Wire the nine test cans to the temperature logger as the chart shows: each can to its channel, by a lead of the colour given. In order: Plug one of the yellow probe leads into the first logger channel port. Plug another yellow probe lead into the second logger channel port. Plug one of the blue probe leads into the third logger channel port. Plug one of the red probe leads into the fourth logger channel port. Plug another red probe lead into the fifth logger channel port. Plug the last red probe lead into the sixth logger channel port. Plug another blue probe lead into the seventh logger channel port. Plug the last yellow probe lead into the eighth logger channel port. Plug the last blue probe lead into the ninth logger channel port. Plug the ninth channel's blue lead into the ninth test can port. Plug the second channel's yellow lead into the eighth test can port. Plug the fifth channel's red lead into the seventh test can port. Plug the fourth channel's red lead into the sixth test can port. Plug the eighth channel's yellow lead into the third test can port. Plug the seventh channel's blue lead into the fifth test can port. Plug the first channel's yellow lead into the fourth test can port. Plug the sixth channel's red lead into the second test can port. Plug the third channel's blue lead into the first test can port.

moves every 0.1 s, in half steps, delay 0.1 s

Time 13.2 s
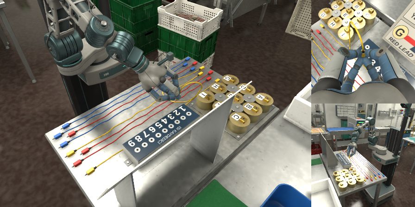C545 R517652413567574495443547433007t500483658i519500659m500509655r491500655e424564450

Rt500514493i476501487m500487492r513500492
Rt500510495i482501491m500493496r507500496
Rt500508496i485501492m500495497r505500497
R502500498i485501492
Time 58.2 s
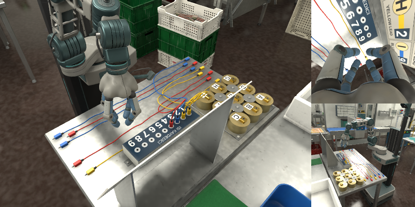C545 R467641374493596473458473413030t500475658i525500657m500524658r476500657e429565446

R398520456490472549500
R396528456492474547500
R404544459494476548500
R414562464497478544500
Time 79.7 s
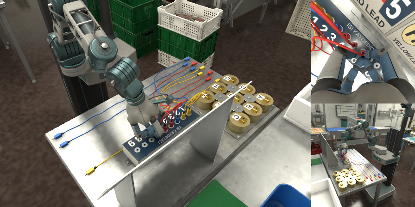C545 R497665382531595498428522434009t500481655i518500655m500510652r490500652e434574432

R500506500
Rm500500499r500500499
Rt500501500
R500498500i499500500
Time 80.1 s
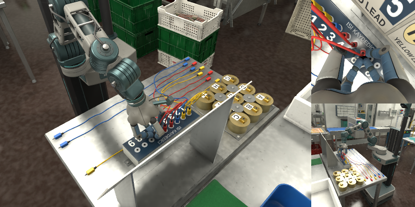C545 R497666382529596498427521435015t500478655i521500655m500512652r488500652e435574432

hold
R500496500
R500494500t500501499
R500484500
R500472500i498500499
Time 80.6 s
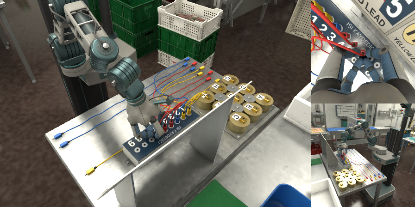C545 R497665382529596498427521435014t500479655i521500656m500512652r488500652e435573432

R494458499
R486448500m500501500r499500500
R464442500497496506500t500499501i502500501m500507503r493500503
R440440497493490511500t500497502i504500502m500510504r491500504
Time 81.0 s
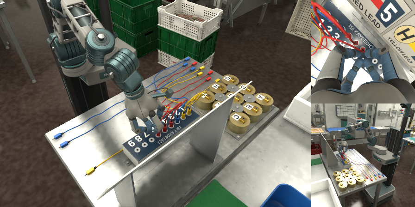C545 R495655382529596498428520434014t500479655i519500655m500513652r487500652e431570436

R416446496486484520500t500497502i505500502m500510504r491500504
R400456496483478528500m500507503r493500503
R394468498480474534500t500498501
R390478497479472540500r497500501
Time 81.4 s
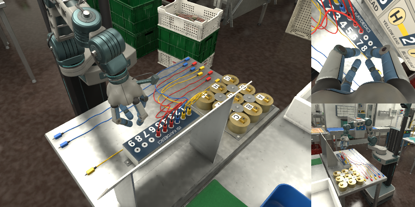C545 R476644381515598490435502424028t500476657i524500657m500523657r477500657e423565445

R388486497481470542500i501500501
R387494499485470545500m500501500
R387504499486470549500
R390510497488470549500
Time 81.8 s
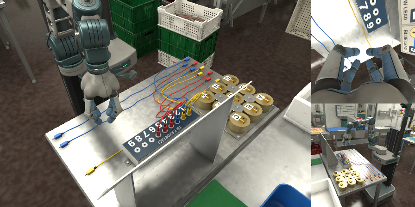C545 R452642380491597478456476413030t500475657i525500658m500524657r475500657e420563452

R392520497490472549500
R394532498492474547500
R402548499495478546500
R412562498495480542500e506512483
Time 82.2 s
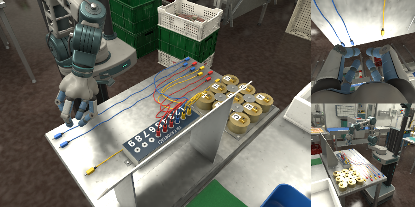C545 R429647379466588468485461409031t500475657i525500658m500525657r475500657e419563453

R434570498497486530500
R456572501498492516500
R478562501
R492546501
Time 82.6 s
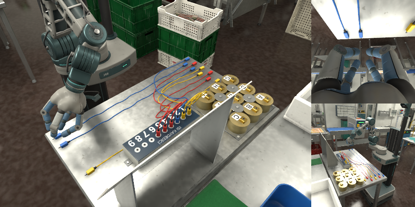C545 R416661379453580463500458409031t500475657i525500658m500525657r475500657e422566448

R496524502500500500500
hold
hold
R500500500
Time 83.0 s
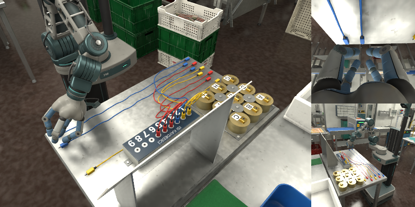C545 R416665379453580463500458409031t500475657i525500658m500525657r475500657e423567447

R500504500
R498516500500496500500
R498530502500494502500
R502538504500494500500
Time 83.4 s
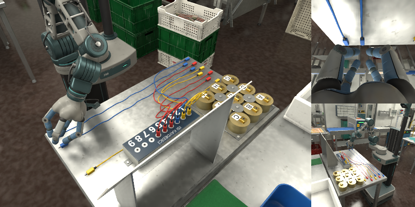C545 R415669379454580462502458409031t500475657i525500658m500525657r475500657e424567446

R505536505
R504530504
R502524502500500500500
R502516502
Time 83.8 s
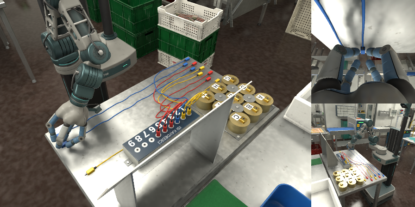C545 R416675380454580461503458409031t500475657i524500657m500525657r475500657e427569443

R500510502t500506500i494500500m500495500r506500500
Rt500511500i489500500m500489500r512500500
R500508498t500507501i494500501m500489500
Rt500500499i497500498m500498498r503500498
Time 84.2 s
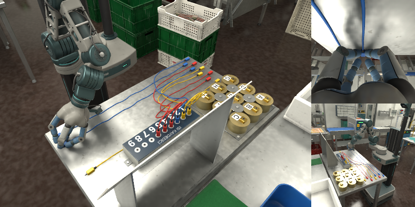C545 R416676380454580461503457410016t500481658i519500658m500517657r484500658e427570443

Rt500505495i489500493m500493494r507500494
Rt500511492i481500488m500487490r513500489
Ri480500488m500486491r514500490
Ri482500489m500490494r510500494
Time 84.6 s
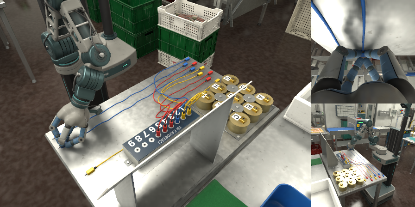C545 R416676380454580461503458410010t500482656i518500656m500510652r491500651e427570443

Ri482500490m500492495r508500495
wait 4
R498502500
R498498500
R498488500
R500476500t500508496i485500492m500495497r505500497
R502460500t500504498i492500496m500501500r499500500
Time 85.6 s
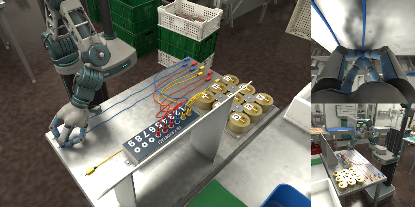C545 R416675380454580461503458409010t500481656i518500656m500510652r491500652e426569444

R504442498498500498500t500503499i494500497m500503501r497500501
R510422499500504486500
R516408502500510470500t500505498i491500496m500499500r501500500
R532404502502518450500t500507496i489500494m500496498r504500498
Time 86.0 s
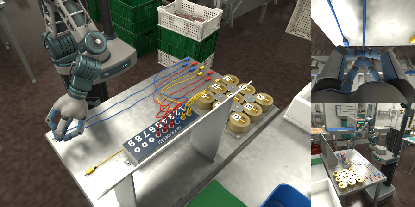C545 R418661380459583461499457410014t500480656i519500656m500513653r488500653e416563453

R552408502503522436500t500509496i486500493m500494497r506500497
R570422500508524430500t500510496i484500492m500492496r507500496
R582440502512526429500t500511495i483500491m500491495r508500495
R591460500518526430500i482500490m500491495r509500495
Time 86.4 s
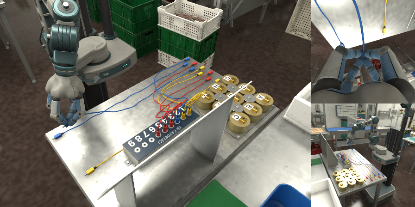C545 R431644381494595468466468411010t500481656i518500656m500511652r490500652e404561463

R597476501522526430500e481506476
R604492504528526431500e487510454
R610504507532526433500
R616518505538522436500
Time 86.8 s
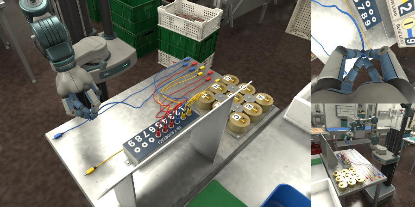C545 R453640381535592481442505419010t500481656i518500656m500510652r491500651e402563455

R618530506537520438500
R602540504530514453500
R582546506520508470500
R554548504510504485500
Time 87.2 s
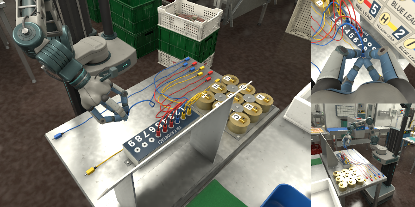C545 R476646382564577494441543431010t500481656i518500656m500510652r491500651e407568441

R528544503
R510528501
Rt500509496i485499493m500495497r505500497
Rt500504498i492499497m500501501r499500501
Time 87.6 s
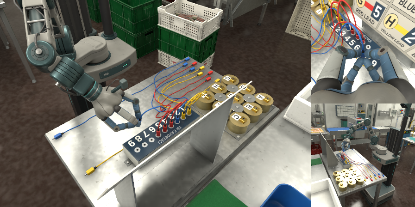C545 R482653383567574495442547433010t500481656i518500656m500510652r491500651e410569437

Rt500503499i494499498m500503502r497500502
Ri494499497
R502500500i493499496m500501500
R515506494i493499497
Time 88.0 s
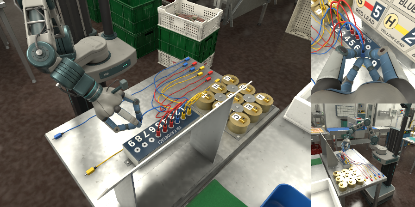C545 R482653383567574495442547433014t500480656i519500656m500513654r488500653e410569437

R528512485
R543520477498500500500
R547528473
R539532478t500505497i492499496m500499499r501500499
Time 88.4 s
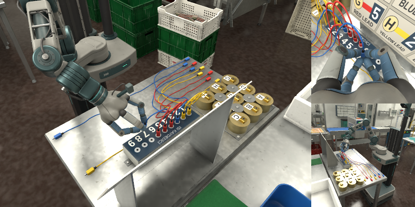C545 R488656379567574495443547433014t500480656i519500656m500514653r488500653e416572432

R524532487498500498500t500507497i490499495m500497498r503500498
R511524495t500508496i487499494m500495497r505500497
R502516498t500504499i493499497m500501501r499500501
R500510500i494499497r498500501
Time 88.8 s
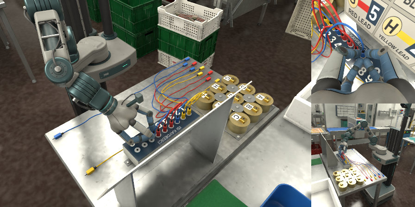C545 R493662377568573494443547433012t500481656i518500656m500512652r489500652e418575428

R500508500i494499497
R500506502t500505498i494499497
R500506502500500504500i493498497
R496504502502500516500t500506497i491498496m500497499r502500499
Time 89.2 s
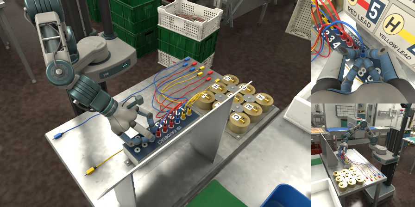C545 R493663377568573494443547432014t500480657i519500656m500514653r487500653e419575428

R496502502502500530500t500507496i488498494m500495497r505500497e520492516
R496502500504500539500t500509495i486498493m500493496r507500496
R498498500503500543500t500509496i484498492m500493496r508500496
R500500500503502545500t500511495i482498491m500492495r509500495
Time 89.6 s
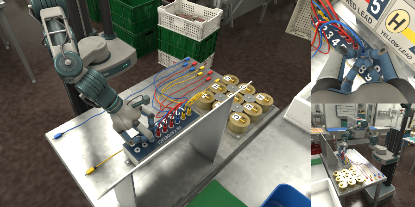C545 R491664377551586495435535433011t500481655i519500656m500511652r490500652e424573430

R502502500503502543500i481498490m500491495r509500495
R500504502503502529500i482498490
Ri482498490
Ri482498490
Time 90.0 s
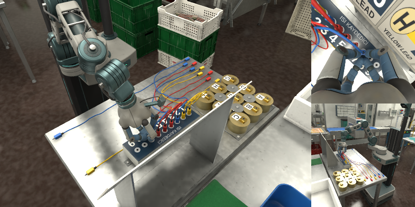C545 R491663377530595496428520434010t500481655i518500656m500510652r491500652e431573431

Ri482498490
Ri482498490
Ri482498490
R498506500t500513493i479498488m500489493r511500493
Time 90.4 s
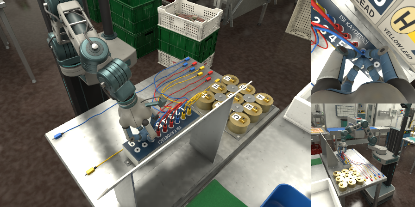C545 R491663377530595496428520434010t500481655i518500656m500510652r491500652e432573431

R498508500t500520489i470499480m500480486r520500486
R498512500502500502500t500520488i469499479m500479485r521500485
R498516500i469498479m500479485r521500485
R498520500i469498479
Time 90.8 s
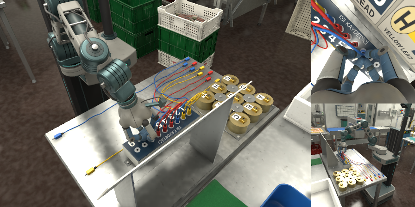C545 R491664377530595496428520434008t500482655i517500655m500510651r492500651e432573431

R498522500i469498479
R498524500i469498479
Ri469498479
R500516502i469498479
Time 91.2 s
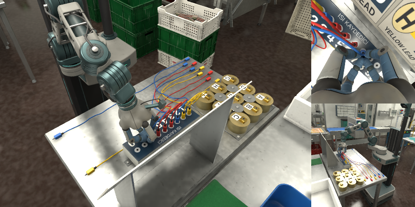C545 R491665377530595496428520434008t500482654i517500655m500510651r492500651e432574430

Ri469498479
Ri469498479
Rt500516492i474499484m500483488r516500488
R500512500t500506497i490499495m500493496r507500496
R500508500t500499500i501500500m500501500r499500500
Rt500498500i502500500m500502500r498500500
R502506500
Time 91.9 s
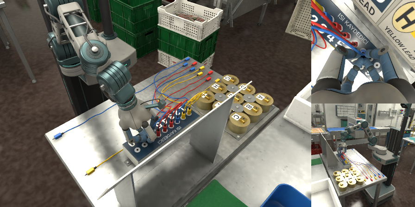C545 R491665377530595497428520434012t500480655i519500656m500512652r490500652e432574430

R502502500
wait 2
R502498500t500501499i498500499
hold
R502494500
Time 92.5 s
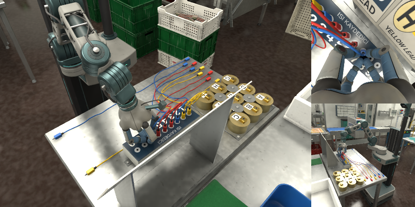C545 R491666377529596497427520434014t500479654i520500655m500513652r489500652e432574430

R502484500
R500472500t500502500i498500499
R496458500
R490448497i497500499
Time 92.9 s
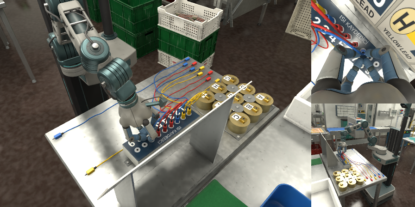C545 R491660377529596497427520434013t500481654i519500655m500513652r489500652e432572432

R473438487493492507500t500499501i501500501m500504502r494500502
R456432477484482518500t500496502i504500502m500508504r491500504
R436438464476470531500t500495502i505500502m500509504r490500504
R419450454471460541500t500496502i505500502m500508504r492500504
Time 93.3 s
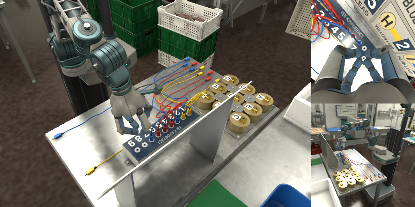C545 R482647372518598490435504424022t500478656i522500656m500519655r481500655e429569436

R409468451470456549500r494500502
R405484451471454555500t500499501m500503502
R407504453477454560500
R407524453480456564500m500502500
